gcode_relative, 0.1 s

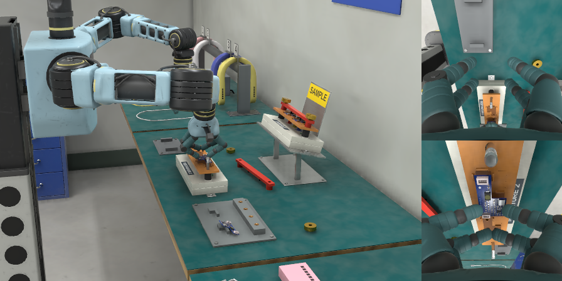R 413 -25 874, 0 25 -97, -100 0 0, 21, tips 19 -18 109, 19 20 109, -19 7 108, -19 -6 108. L 411 235 950, 0 0 -100, 100 0 0, 42, tips 19 29 131, 19 -29 131, -19 -29 131, -19 29 131. Base. Camera 81 -1548 1436, 22 92 -31, 97 -23 0

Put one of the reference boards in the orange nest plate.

T1 G91 G1 X0.3 Y0.1 Z-1.8 A0.0 B0.0 C0.0 S6.3
T2 G91 G1 X0.0 Y0.0 Z0.0 A0.0 B0.0 C0.0 S42.3
